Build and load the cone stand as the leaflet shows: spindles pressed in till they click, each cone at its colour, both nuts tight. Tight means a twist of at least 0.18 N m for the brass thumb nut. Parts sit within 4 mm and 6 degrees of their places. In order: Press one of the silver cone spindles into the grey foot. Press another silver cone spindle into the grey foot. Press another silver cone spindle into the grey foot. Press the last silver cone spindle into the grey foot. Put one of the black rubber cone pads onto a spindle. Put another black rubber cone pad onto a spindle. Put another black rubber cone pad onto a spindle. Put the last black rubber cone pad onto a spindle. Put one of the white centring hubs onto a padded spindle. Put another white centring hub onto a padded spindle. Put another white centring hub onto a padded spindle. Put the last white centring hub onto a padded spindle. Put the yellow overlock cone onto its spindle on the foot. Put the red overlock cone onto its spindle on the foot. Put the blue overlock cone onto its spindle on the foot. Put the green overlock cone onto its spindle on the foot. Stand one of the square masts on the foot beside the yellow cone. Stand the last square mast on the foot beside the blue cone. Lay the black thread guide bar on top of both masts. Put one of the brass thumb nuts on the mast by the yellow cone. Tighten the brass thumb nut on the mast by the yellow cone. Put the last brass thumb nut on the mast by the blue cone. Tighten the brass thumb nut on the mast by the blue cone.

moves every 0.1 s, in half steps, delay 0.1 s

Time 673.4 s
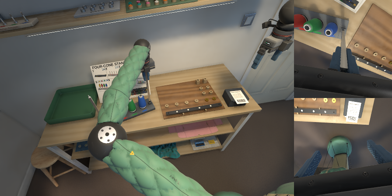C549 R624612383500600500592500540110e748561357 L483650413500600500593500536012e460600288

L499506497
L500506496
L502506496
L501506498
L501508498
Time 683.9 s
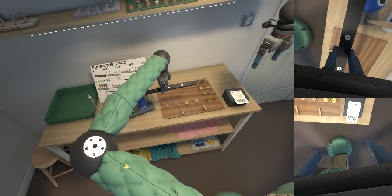C549 R624612383500600500592500540110e748561358 L501652392501600500481500598025e457588273

L405452498500492500500e493502487
L403458497499492502500e493508492
L401462498501490503500e495508497
L402468500501490503500e497506501
L399472501500490500500e499508506
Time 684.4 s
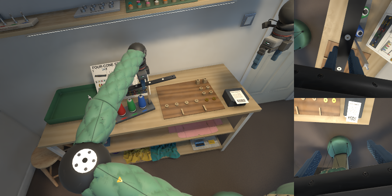C549 R624612382500600500592500540110e748561358 L473642393500600500473500596025e454588267

L398478503500492500500e500512512
L403490506501492503500e502516522
L415498510501492503500e505516528
L429504509500494500500e506516531
L448508508500494500500
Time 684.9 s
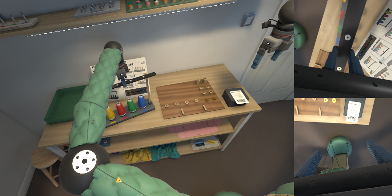C549 R624612382500600500592500540110e748561358 L447640395501600500466500594025e453591268

L464506507
L477502505
L487500502
L494498499
L498496499
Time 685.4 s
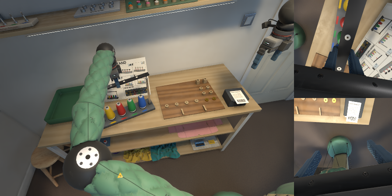C549 R624612382500600500592500540110e748561357 L441642397501600500464500593025e453593270

hold
hold
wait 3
L505496498
hold
hold
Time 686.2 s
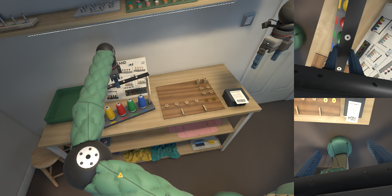C549 R624612382500600500592500540110e748561358 L441642397500600500464500593025e453593270

hold
L503498499
L503502499
L503506499
L503506499
L501506498
L501506498
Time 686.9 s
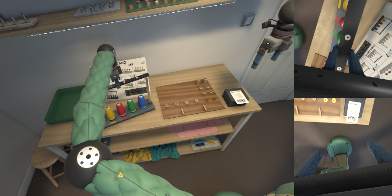C549 R624612382500600500592500540110e748561358 L441644397500600500464500593025e453594270

L504506497
L504508497
L501508498
L501506498
L502506496
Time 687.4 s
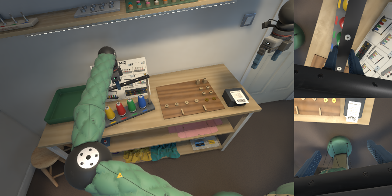C549 R624612382500600500592500540110e748561358 L441647397500600500464500593025e453595270

L504504497
hold
hold
L501498498
Le509500521
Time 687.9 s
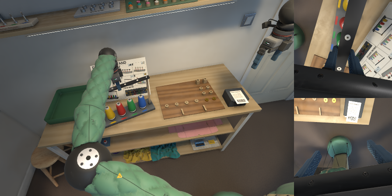C549 R624612382500600500592500540110e748561358 L441648397500600500464500593025e452596270

hold
hold
L501498498500498500515
hold
hold
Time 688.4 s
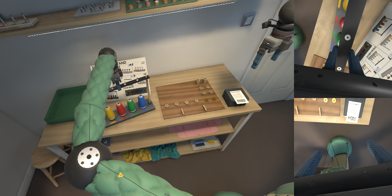C549 R624612382500600500592500540110e748561358 L441649397500600500463500593040e453595270

hold
hold
hold
L504480497
L504466497
L513462498
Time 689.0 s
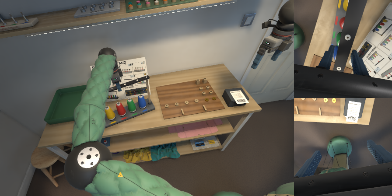C549 R624612382500600500592500540110e748561357 L441646397501600500463500593040e453594270

L530466496
L558470493
L582474493e510482510
L600480493e514480512
L608486495e514486519
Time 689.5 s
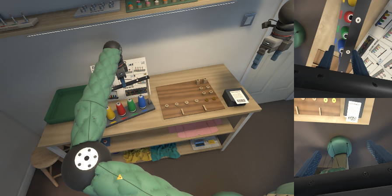C549 R624612382500600500592500540110e748561358 L455639396500600500463500593040e455588268

L610498499500502500500e513494526
L605506503e515494531
L605516503e518496537
L602522506500502500500e519498540
L601528508e520502546
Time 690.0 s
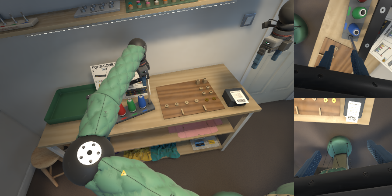C549 R624612383500600500592500540110e748561358 L484641397499600500464500593040e458585273

L602532510501502498500e522504551
L599536511e525508555
L598538513500504500500e527508558
L595542514e530512562
L596546517501502498500e532512566
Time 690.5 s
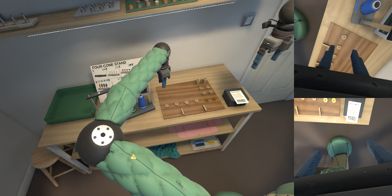C549 R624612383500600500592500540110e748561358 L509650400499600500466500594040e463585282

L594548516501502498500e534516567
L590546515e536518568
L589550517500502500500e539522570
L588550519501504498500e542522569
L592556516e545526571
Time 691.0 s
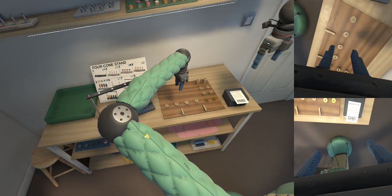C549 R624612383500600500592500540110e748561358 L538666405499600500468500595040e474587300

L587554516500502500500e546528569
L587554516e550530571
L585554515e552530567
L588556514e555532567
L588556514e557536566
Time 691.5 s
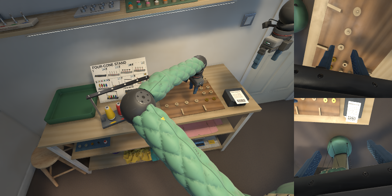C549 R624612383500600500592500540110e748561358 L563682410499600500470500595040e488593317

L588554514e560538565
L584552514e560538561
L573544513e555536553
L557536509e545536543
L535520503e530526528
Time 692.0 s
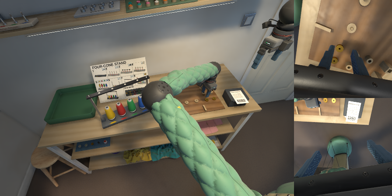C549 R624612383500600500592500540110e748561358 L584696414499600499470500595040e500598329

L518508501
hold
hold
L499498497
hold
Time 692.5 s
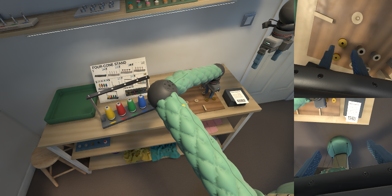C549 R624612382500600500592500540110e748561358 L589699415500600500470500595040e504600332

hold
hold
L497496496
L495496497
L495498497
L497498496
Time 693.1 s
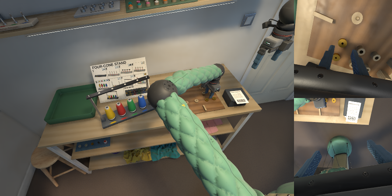C549 R624612383500600500592500540110e748561358 L589699415500600500470500595040e504600331

hold
hold
L500508496
L501524494
L500542496
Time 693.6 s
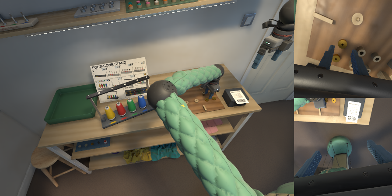C549 R624612383500600500592500540110e748561358 L589702415500600500470500595040e504602332

L499548497
L497540496e507530513
L497524496e508522511
L499510497e507516508
hold
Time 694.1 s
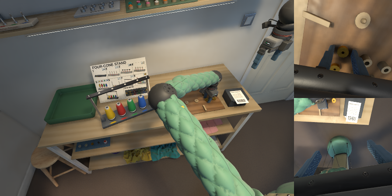C549 R624612383500600500592500540110e748561358 L589712415500600500470500595040e504606334

hold
L499496497501500498460
hold
hold
hold
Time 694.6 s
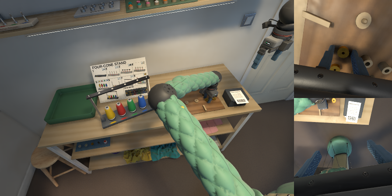C549 R624612383500600500592500540110e748561358 L589712414500600500470500595040e504607334

hold
hold
hold
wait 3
L495486497
L489474496
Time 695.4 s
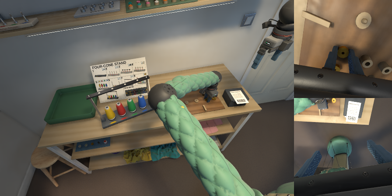C549 R624612383500600500592500540110e748561358 L589712414500600500470500595025e504606333

L466464491
L443458482
L423450478500500500500e452484462
L411444476500498500500e448476453
L406444476500492500500
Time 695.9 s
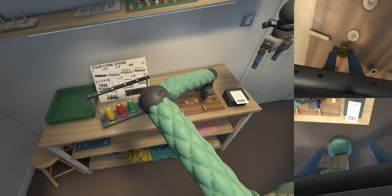C549 R624612383500600500592500540110e748561358 L574701411500600501470499595025e491599323

L406446476499486502500
L408446476499484502500
L409448475500482500500e456484448
L405448473500480500500e457484446
L404446472498480499500e458486445
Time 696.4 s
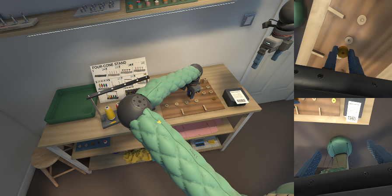C549 R624612383500600500592500540110e748561358 L548687405500600501456499590025e476592305

L406448471498482499500e461490446
L405448473500482500500e463494447
L404450472499480502500e466494447
L406450471499480502500e469496449
L408452472500482500500e471498450
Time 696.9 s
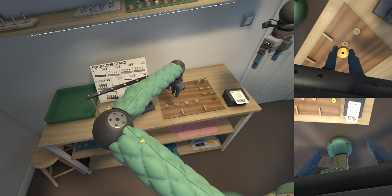C549 R624612383500600500592500540110e748561358 L522673398500600500440500580025e464588286

L406452471500482500500e473498451
L404452467500480500500e474500451
L406452468500480500500e478500453
L406456468499480502500e480502457
L404456467499480502500e481504460
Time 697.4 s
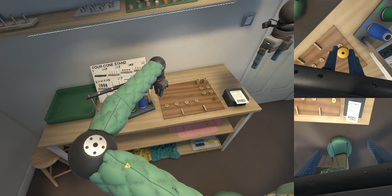C549 R624612382500600500592500540110e748561358 L495661391501600500426500568025e456586269

L405458466499482502500e483504461
L406458467500482500500e485504464
L405458466500480500500e487504465
L405460466499480502500e489506471
L404460467499482502500e490506476
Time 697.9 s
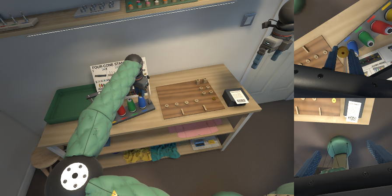C549 R624612382500600500592500540110e748561358 L469650382501600500415501553025e451587255

L403462469500482500500e491508479
L404466472502480501500e494506485
L403466474501480503500e497506494
L399466476499480502500e498506504
L399472481499482502500e500506512
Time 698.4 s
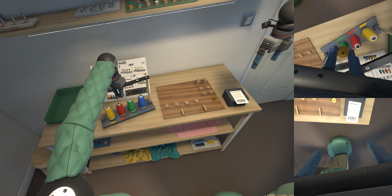C549 R623612382500600500592500540110e748561358 L441641375500600500407500536025e448588247

L398476487499482502500e503506524
L396480490499480502500e505508532
L401488498500480500500e505510544
L410496505502484501500e507512554
L426502509501490503500
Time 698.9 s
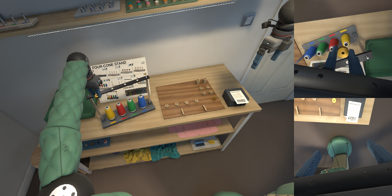C549 R623612382500600500592500540110e748561358 L412637373501600500402501519025e448590252

L444508510501494503500
L463506509
L476504507
L488500505
L496500503
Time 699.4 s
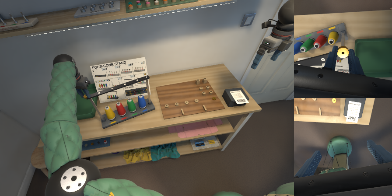C549 R623612382500600500592500540110e748561358 L398639375501600500401500515025e449592258

L500498500
hold
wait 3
L505494498
L509494500
hold
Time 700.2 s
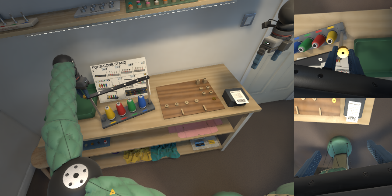C549 R623612382500600500592500540110e748561358 L398640376500600501401500515025e449592259

hold
hold
L505496507
L506498517
L506498522
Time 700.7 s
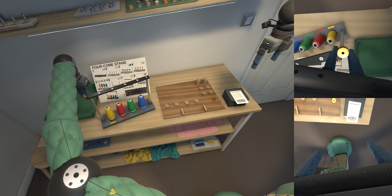C549 R623612382500600500592500540110e748561358 L399640378500600501401500515025e450593261

L505500519
L507502513
L504504502
L502504496
L502504496
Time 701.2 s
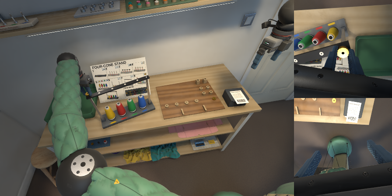C549 R623612382500600500592500540110e748561358 L399641381500600500401500515025e451594264

Le509504525
hold
hold
hold
L502504496499532502500
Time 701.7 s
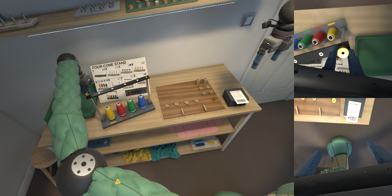C549 R624612382500600500592500540110e748561358 L399641381500600501401500515025e451593265

L502504496499566502500
L504504497498578499500e503518524
L503504499498576499500
L503504499500556500500
L502496496500536500500
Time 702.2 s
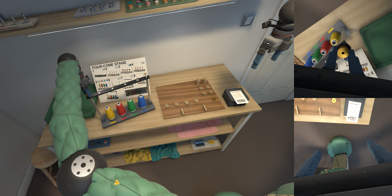C549 R624612382500600500592500540110e748561358 L399642381500600500423500564025e451595265

L505496496500526500500
L505496496500526500500
L504496497500526500500e508504527
L504496500498524499500
L504496500497514501500
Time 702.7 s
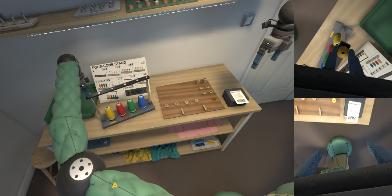C549 R623612382500600500592500540110e748561358 L399642381500600501445499583025e450596264

hold
L504496497500500500500
hold
L504496497500508500500
L504496497500546500500e496532523
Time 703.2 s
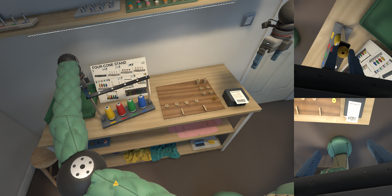C549 R623612382500600500592500540110e748561358 L399642381500600500450500586025e450596264

L504496497500586500500
L502496496500602500500
L504496497500606500500e504514525
L504496497500604500500
L505496498499606502500e505510528
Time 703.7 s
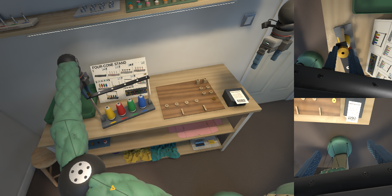C549 R623612382500600500592500540110e748561357 L399642381500600500532500595025e448601264

L504496497500606500500e507504524
L503496499500602500500
L503496499500604500500e507510524
L504496497500604500500
L504496497500604500500e505512523
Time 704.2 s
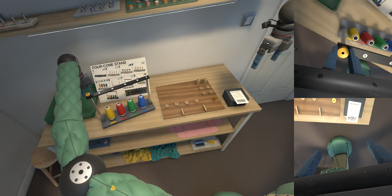C549 R623612382500600500592500540110e748561358 L399642381500600500597500524025e448602264

L504496497500606500500
L504496497500606500500e504512525
L504496497500606500500
L504496497500604500500e505510523
L503496499500606500500
